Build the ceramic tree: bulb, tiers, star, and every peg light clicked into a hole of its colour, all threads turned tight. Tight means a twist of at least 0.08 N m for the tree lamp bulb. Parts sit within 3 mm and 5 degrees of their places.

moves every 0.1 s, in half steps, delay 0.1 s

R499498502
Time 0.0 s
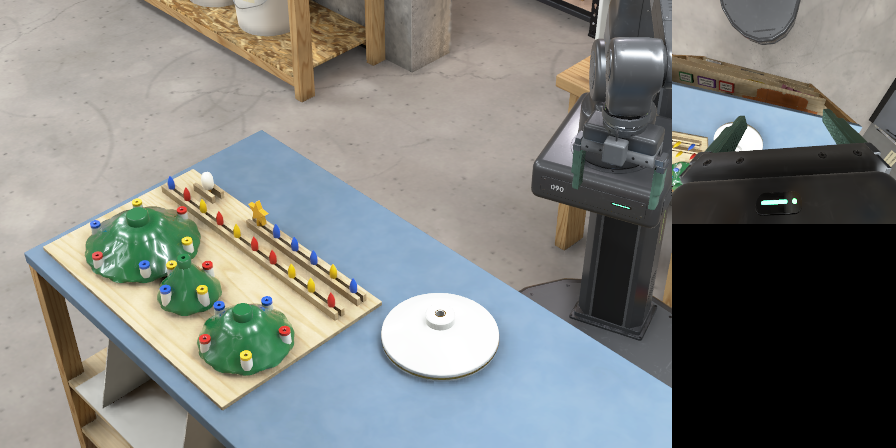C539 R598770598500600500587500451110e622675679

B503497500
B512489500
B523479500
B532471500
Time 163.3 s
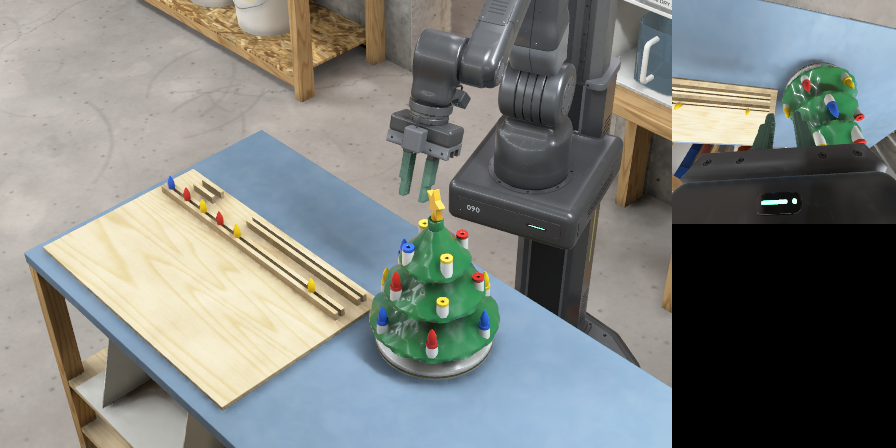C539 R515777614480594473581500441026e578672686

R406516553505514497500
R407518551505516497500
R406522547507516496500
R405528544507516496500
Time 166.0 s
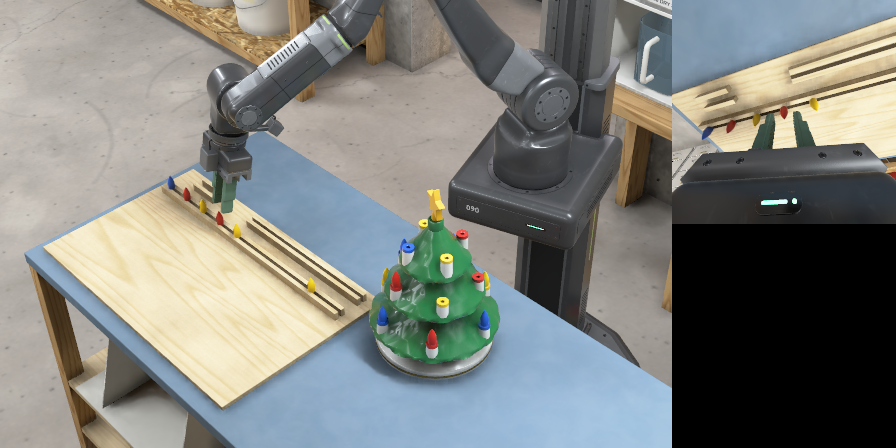C539 R436809651483598490549500413026e519695668

hold
R500512500
R498528499
R496536499
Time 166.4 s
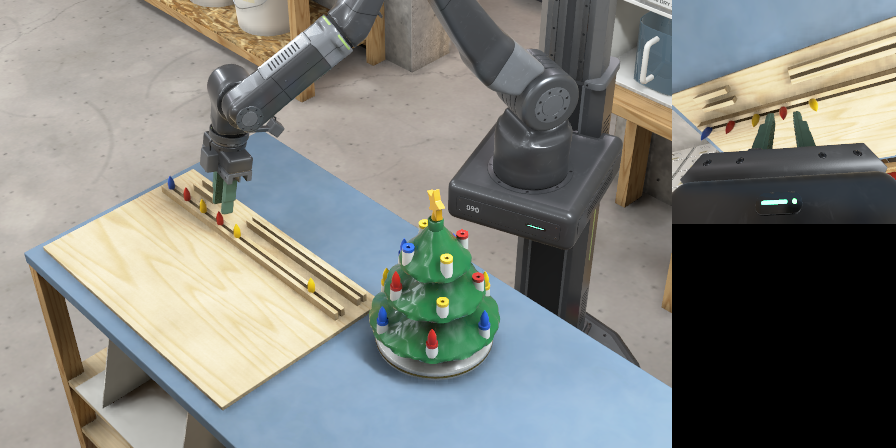C539 R436811651483598490549500413026e517697667

R497532497
R501518498
R502504501
hold
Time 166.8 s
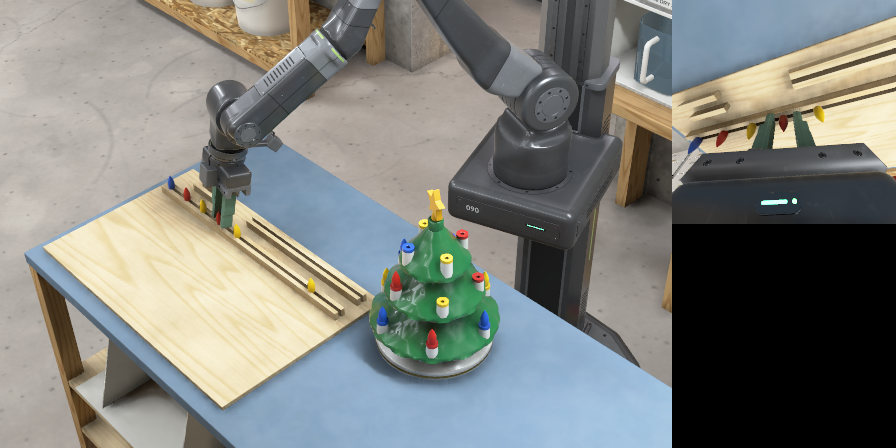C539 R435817650483598490549500413026e515699666

R502496501500500500474
R502498501
hold
hold
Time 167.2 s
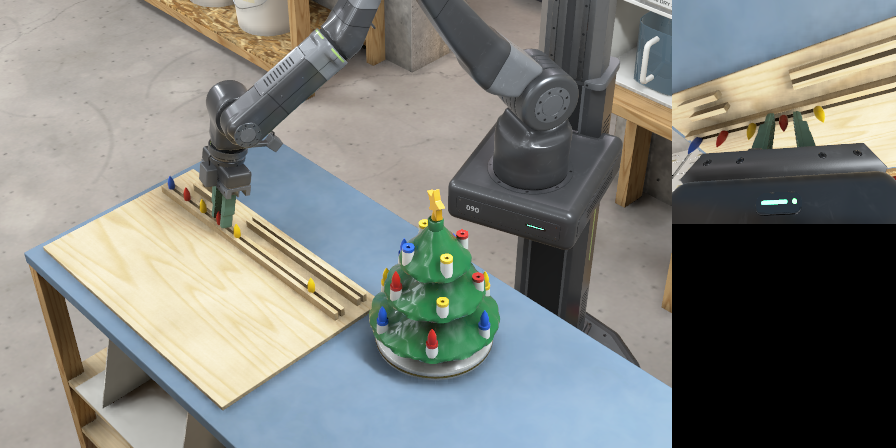C539 R435817650483598490549500413013e515699666

hold
hold
R504494501
R504482501
R504466499
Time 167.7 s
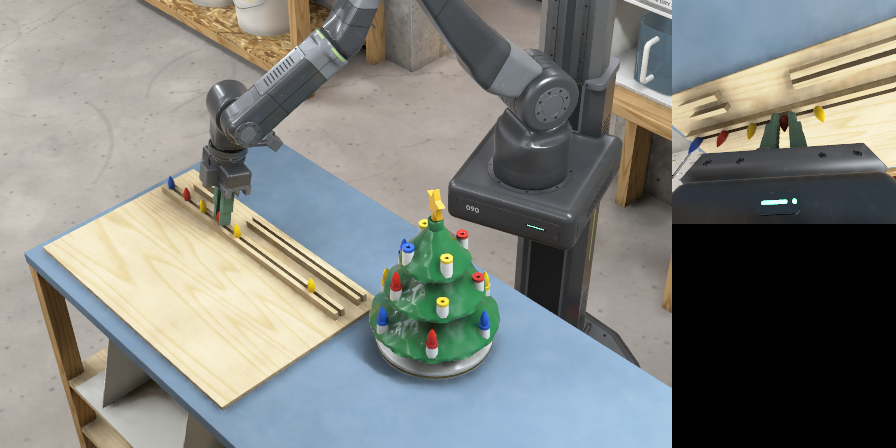C539 R435816650483598490549500413012e515698666

R516454494499502502500
R533446486499504502500
R554440476499508502500
R572440466499510502500
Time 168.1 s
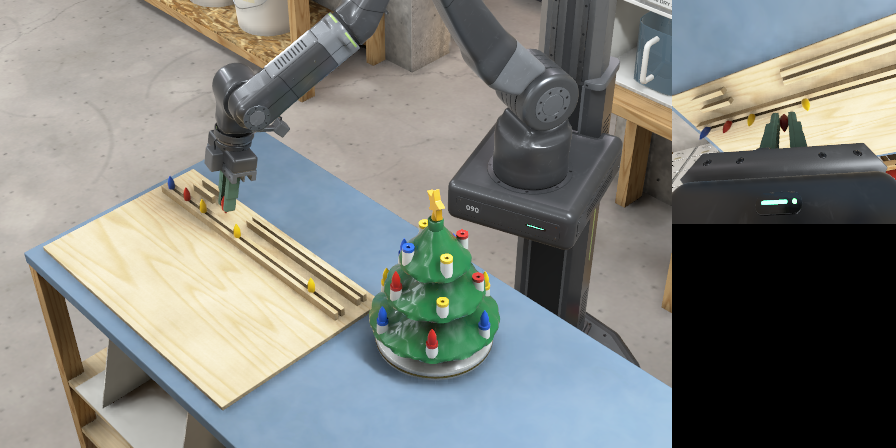C539 R441805647481598490546500411012e525691667

R582440460499512502500
R584444459498512501500
R585448457498512501500
R587450456499512502500
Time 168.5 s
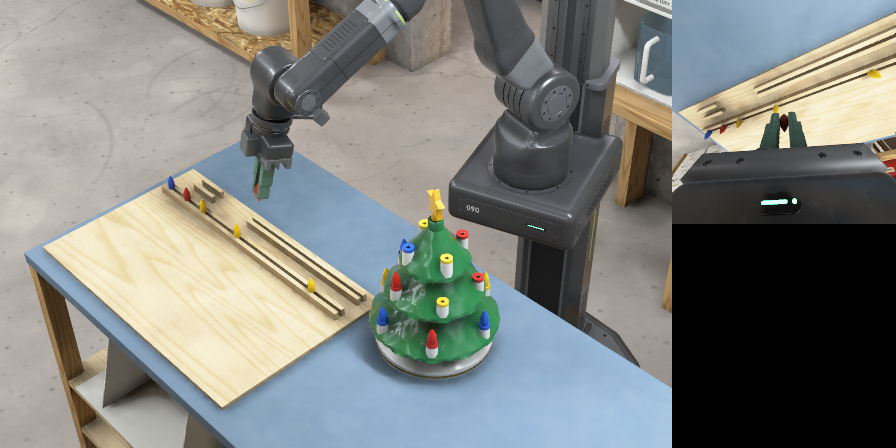C539 R459792638479597491537500407012e543682668

R587452456499512502500
R587454456499514502500
R588458454498514501500
R590460452498512501500
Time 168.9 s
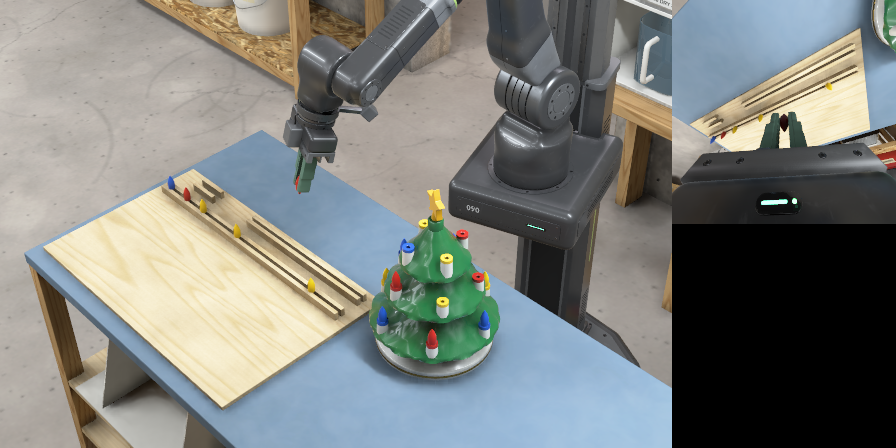C539 R479782628476597493528500404012e559676672

R588460452499512502500
R586462451499514502500
R589466450498514501500
R589468450498514501500
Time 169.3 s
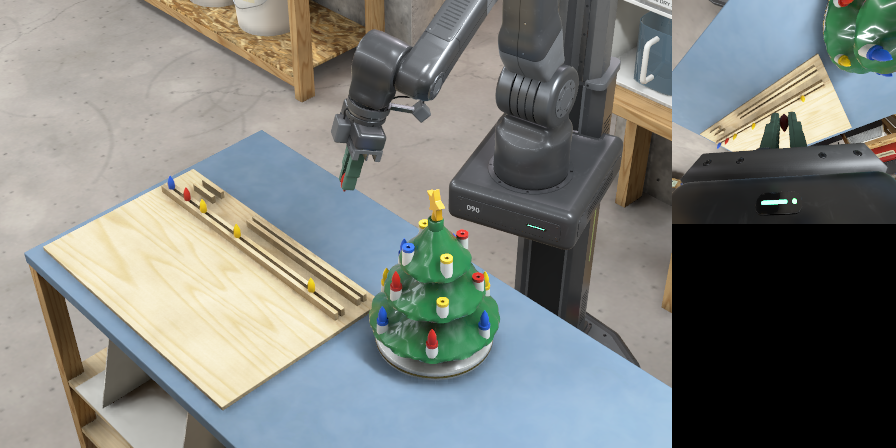C539 R498774617473596495518500402012e571673676

R589468448500514500500
R588472445500514500500
R586476443499516502500
R586478443499516502500
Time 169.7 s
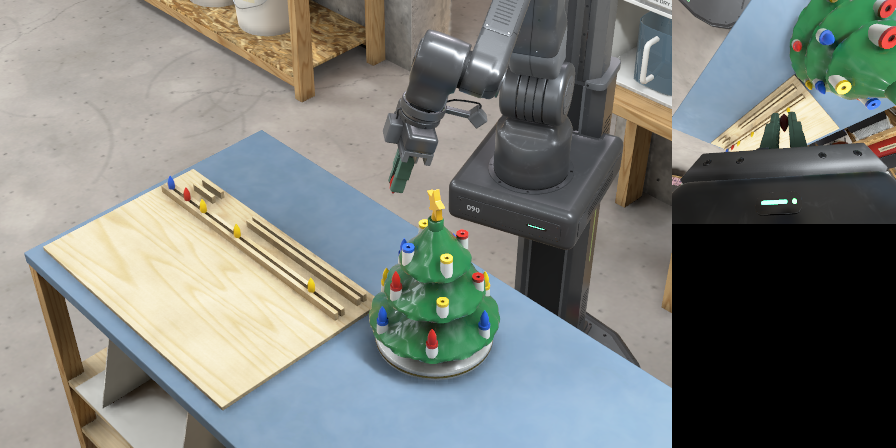C539 R518768605471596498506500400012e576673678

R587482441499514502500
R585488439499516502500
R584498436499516502500
R579508431499516502500
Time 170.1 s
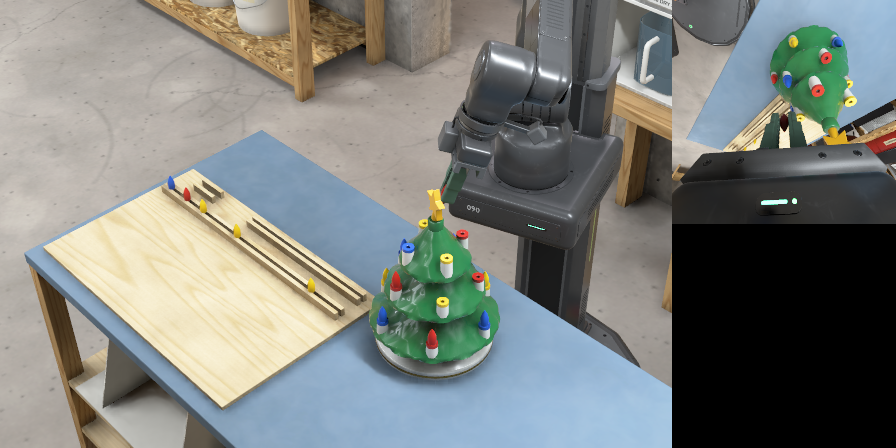C539 R539765589468595503492500400012e579674671

R568526427499516504500
R551544429500514506500
R524558444501512504500
R500562461499508504500
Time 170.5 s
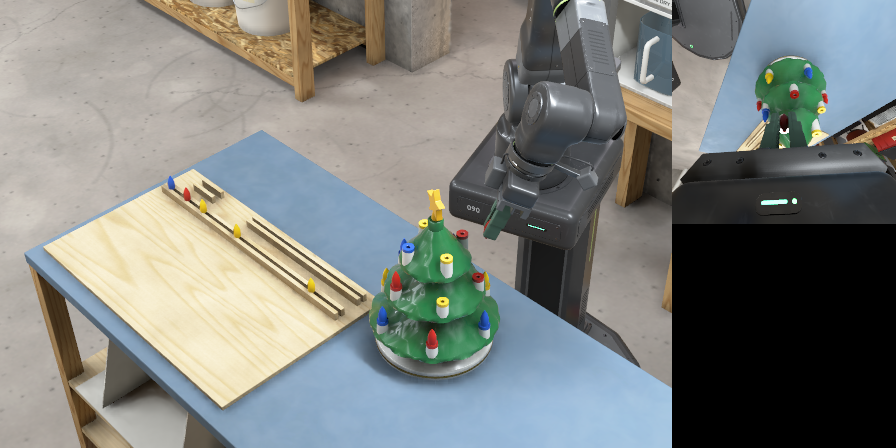C539 R548774576465594507483501402012e582679654

R484550483
R480530499
R484512506
R495502505500500500500
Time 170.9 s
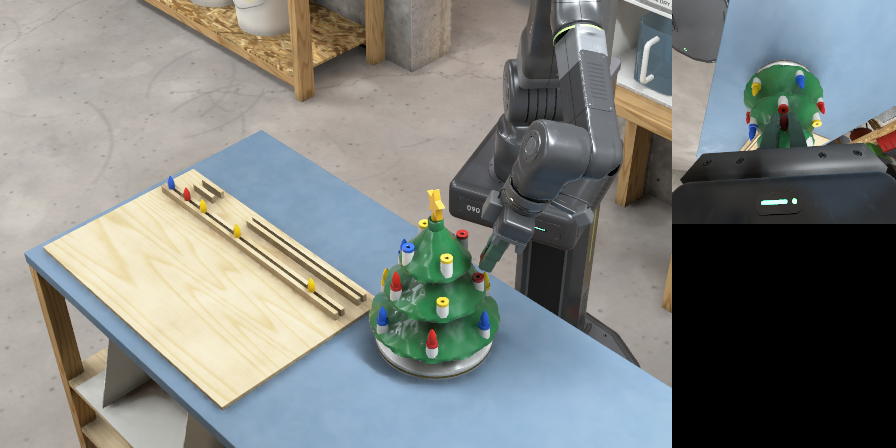C539 R545782574465593507481500402012e581681648

hold
hold
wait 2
R497500503
hold
